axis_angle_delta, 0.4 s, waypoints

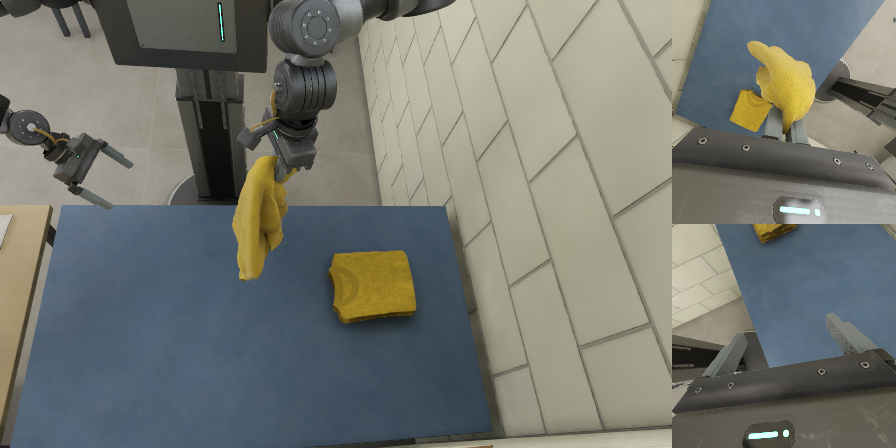R 382 -172 1097, 20 68 -70, 97 -24 4, 110. L 520 191 1376, 6 -15 -99, -94 -35 0, 6. Base. Camera 976 158 2075, -44 17 -88, 7 99 15

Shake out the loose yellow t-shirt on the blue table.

right position: 0.3 0.0 -0.9; rotation: 0.54 0.07 -0.84 9.9
left position: 0.1 -0.1 0.7; rotation: -0.45 -0.54 -0.71 0.7; gripper: 0.7
base: 0.0 0.0 0.0
